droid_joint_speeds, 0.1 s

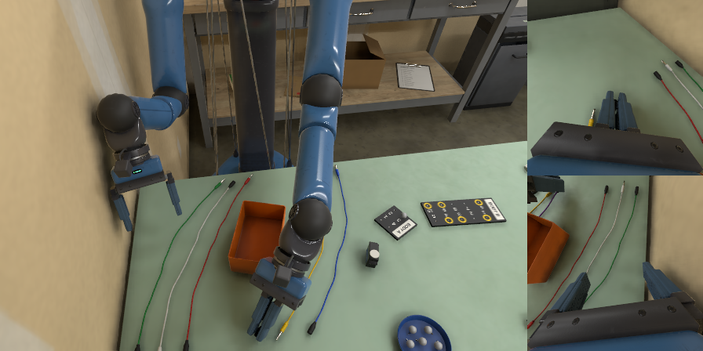R joints 3 18 110 14 -99 160, 609 -195 84, 49 20 -85, 38 -92 0, 94. L joints -9 47 41 28 -44 143, 825 31 30, 65 -42 -63, -55 -84 0, 9. Torso joints 596. Camera 1038 45 682, -67 -1 -74, 0 100 -1

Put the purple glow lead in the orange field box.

[0.00, 0.00, -0.01, 0.00, 0.00, 0.00, 0.00, 0.05, -0.16, 0.82, -0.10, -0.57, 0.21, 1.00, 0.000]
